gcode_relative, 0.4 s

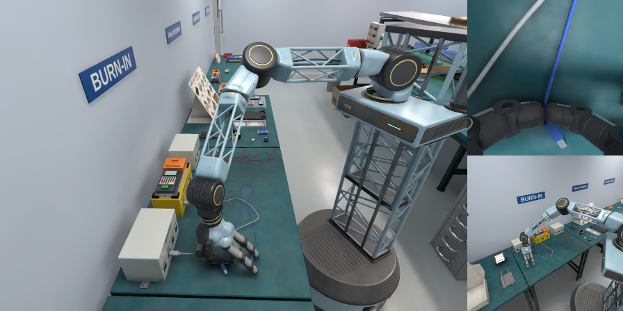R 815 132 5, -7 14 -99, -83 55 13, 0, tips 0 -13 157, 30 111 168, 0 9 160, -30 111 168. Base. Camera 990 620 756, -35 -76 -55, -90 43 -2

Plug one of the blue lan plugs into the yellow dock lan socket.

G91 G1 X0.7 Y-0.3 Z18.4 A-0.3 B0.2 C0.0 S0.6
